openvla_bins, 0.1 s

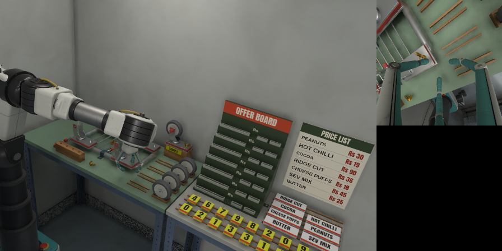R -288 210 1567, -11 71 70, -7 69 -72, 62, tips 0 -39 200, 31 18 199, -32 19 200. Base. Camera 981, 13 -88 -45

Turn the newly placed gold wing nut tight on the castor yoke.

127 128 129 128 128 128 86 128 128 128 128 128 128 128 128 128 128 128 128
